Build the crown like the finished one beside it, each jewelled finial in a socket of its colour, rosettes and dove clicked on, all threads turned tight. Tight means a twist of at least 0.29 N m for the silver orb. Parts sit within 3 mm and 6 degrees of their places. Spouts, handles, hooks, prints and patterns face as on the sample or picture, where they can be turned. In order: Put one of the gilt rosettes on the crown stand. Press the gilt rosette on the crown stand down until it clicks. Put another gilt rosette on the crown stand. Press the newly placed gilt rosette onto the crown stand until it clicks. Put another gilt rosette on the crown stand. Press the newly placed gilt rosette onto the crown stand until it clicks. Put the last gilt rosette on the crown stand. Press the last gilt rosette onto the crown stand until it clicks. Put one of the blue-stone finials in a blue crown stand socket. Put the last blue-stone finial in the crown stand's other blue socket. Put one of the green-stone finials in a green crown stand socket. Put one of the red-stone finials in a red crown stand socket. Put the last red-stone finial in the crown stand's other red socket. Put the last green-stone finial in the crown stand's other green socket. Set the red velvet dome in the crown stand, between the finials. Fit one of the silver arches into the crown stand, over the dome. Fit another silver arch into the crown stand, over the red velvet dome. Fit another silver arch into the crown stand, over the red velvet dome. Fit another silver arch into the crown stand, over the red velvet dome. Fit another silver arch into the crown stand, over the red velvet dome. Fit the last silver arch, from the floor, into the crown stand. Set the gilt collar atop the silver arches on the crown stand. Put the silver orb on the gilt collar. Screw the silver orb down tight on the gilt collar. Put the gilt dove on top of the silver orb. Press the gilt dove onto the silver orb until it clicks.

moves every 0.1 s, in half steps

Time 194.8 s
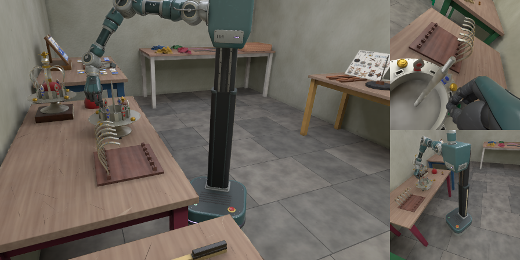C524 R385610560504599510521509403000t520553619i525557626m505540619r490543556l478542551e415495607

R504502503
R502502502
R500500500
R500500500
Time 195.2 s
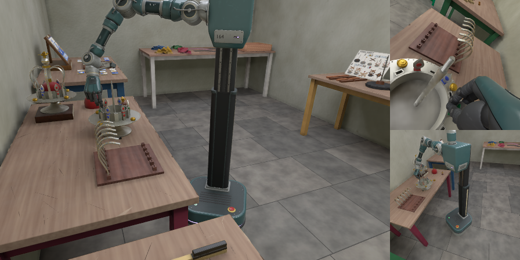C524 R385610560504599510521509403000t520553619i525557626m505540619r490543556l478542551e415495607

R500498502
R498496502
R496498499
R500500500
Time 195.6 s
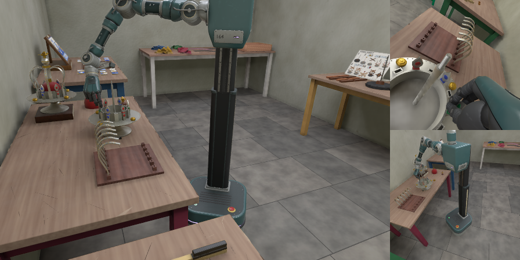C524 R384610560504599511521509403000t520553619i525557626m505540619r490543556l478542551e415495607

R504502501
R504502501
R504502501
R506504501
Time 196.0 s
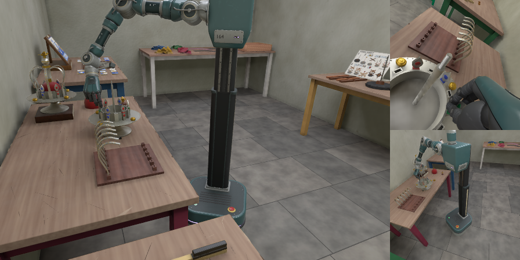C524 R384610560504599510521509403000t520553619i525557626m505540619r490543556l478542551e415495607

R506502501
R502496502
R501498504
R502502502
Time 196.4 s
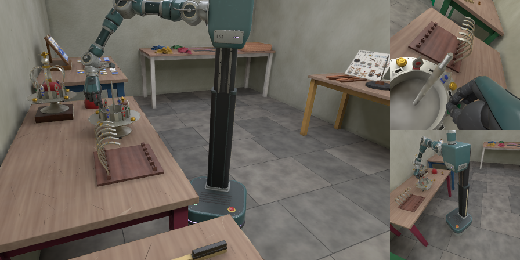C524 R384610560504599510521509403000t520553619i525557626m505540619r490543556l478542551e415495607

hold
R502504502
hold
R504504503
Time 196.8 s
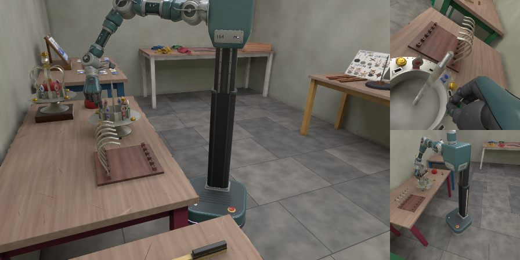C524 R384611560504599510521509403000t520553619i525557626m505540619r490543556l478542551e415496607

R504504503
R504504503498500498500
R504504503
R504504501
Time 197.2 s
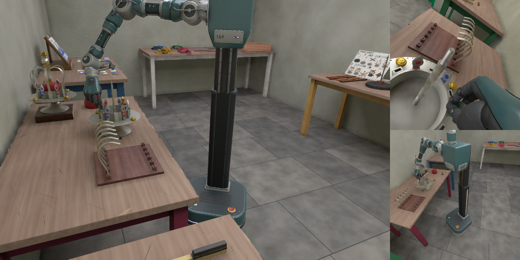C524 R384612560505599509521508403000t520553619i525557626m505540619r490543556l478542551e415497607

hold
R504502503498500502500
R504504503
R502504500
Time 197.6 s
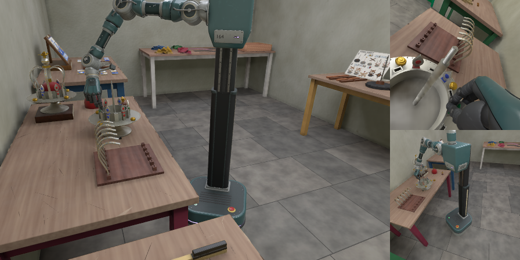C524 R384612560504600508521507403000t520553619i525557626m505540619r490543556l478542551e415497607

R502504500
R502504500498500500500
hold
R502504500
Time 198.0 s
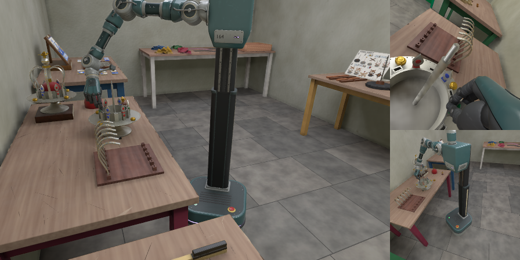C524 R384613560505600507521506402000t520553619i525557626m505540619r490543556l478542551e415498607

hold
hold
hold
R504502501498500500500
R502498500500500500500
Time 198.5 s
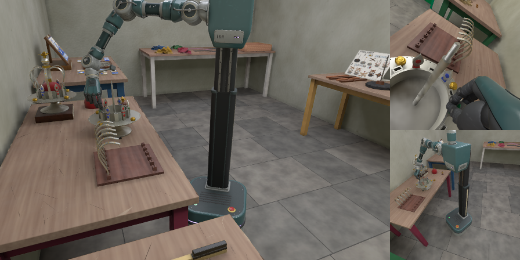C524 R384613560505600507521506402000t520553619i525557626m505540619r490543556l478542551e415498607

hold
hold
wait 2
R500498500
hold
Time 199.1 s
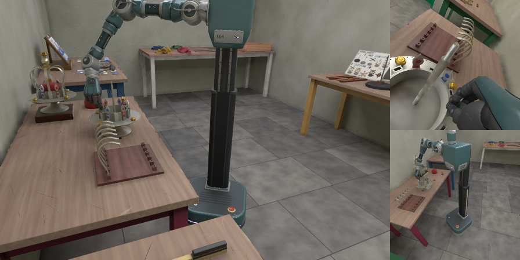C524 R384613560505600507521506403000t520553619i525557626m505540619r490543556l478542551e415498607

R500498498
hold
hold
R502498500t500522486i495479490m500496497r500500501l500500501
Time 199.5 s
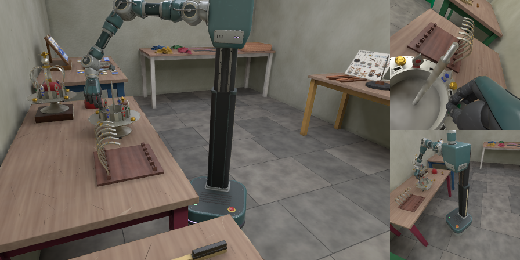C524 R384613560505600508521506403000t520553619i525557626m505540619r490543556l478542551e415498607

Rt497501498i498495496m501512503r500499504l500500503
R502500500t495473505i500513500m501526506r500498508l501498506
Rt495464506i501514500m501530506r500499506l501498507
Rt494461504i501516500m501528505r500500503
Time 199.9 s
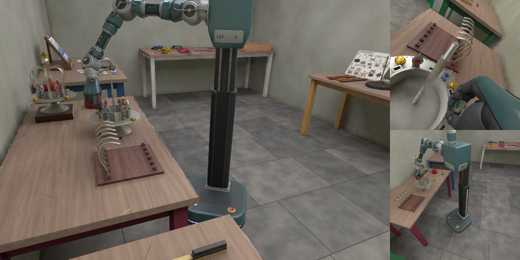C524 R383613560505600507521506402003t518541622i524563625m506555622r490541562l478540555e415498607

Rt498482501i500512500m501518502r500500502l500499503
Rt500495500i499509500m500507501r500500502
Rt500502500i498506499
R504498501500498500500i499502500r500499501
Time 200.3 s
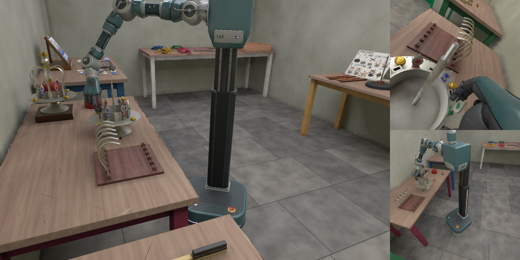C524 R383613560505600507521506402047t515516624i523578625m506577626r490541565l478539559e415498607

R504492499500488500500i500499500r500499501
R504486497498474500500
R505482495498462500500i501498500
R503480492498454500500
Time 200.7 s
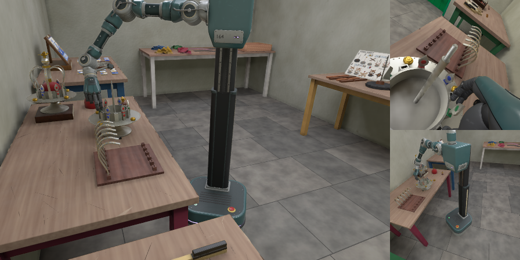C524 R384611559503600507538505408045t515517624i524577625m506577626r490540566l478539559e415499606

R503480494498450500500i500499500
R504482497498446500500
R504490499496444497500
R504494501496440497500
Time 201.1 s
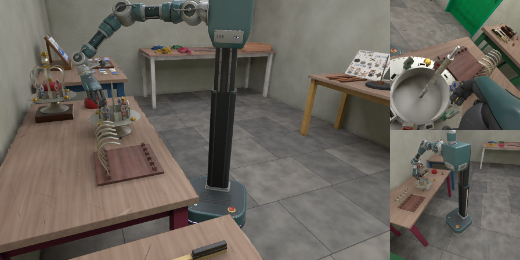C524 R384608558501600506571503430045t515517624i524577625m506577626r490540566l478539559e414505605

R504498501498438500500
R502498502498438500500
R504498503496438497500
R504498503496436497500
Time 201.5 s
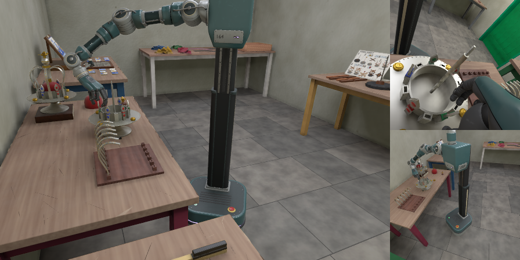C524 R384607558500600503596501471045t515517624i524577625m506577626r490540566l478539559e415514600

R504498503498436500500
R504498503498438500500
R504498503498442500500
R504498503498448500500
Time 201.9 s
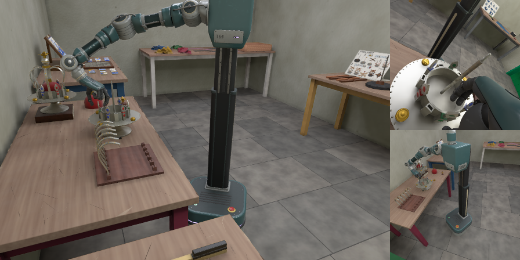C524 R384607558500600500598500517045t515517624i524577625m506577626r490540566l478539559e415519595

R504498503498460500500
R504498503498476500500
R504500503500488500500
hold
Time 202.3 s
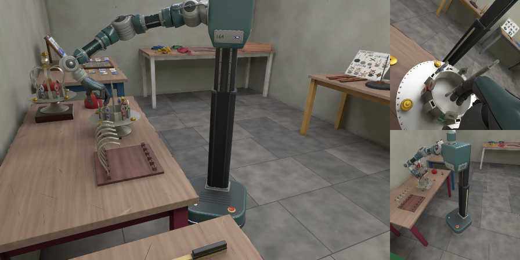C524 R384607558500600499593500537045t515517624i524577625m506577626r490540566l478539559e415520593

hold
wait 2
R504498503
R503498504
hold
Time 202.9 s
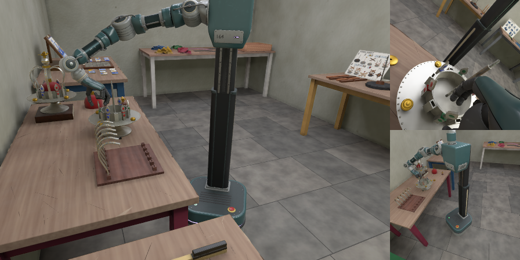C524 R384607558500600499592500538045t515517624i524577625m506577626r490540566l478539559e415520593

hold
hold
R504496501t500505500i500495500m500494499
hold
R504496501i500495500m500494500
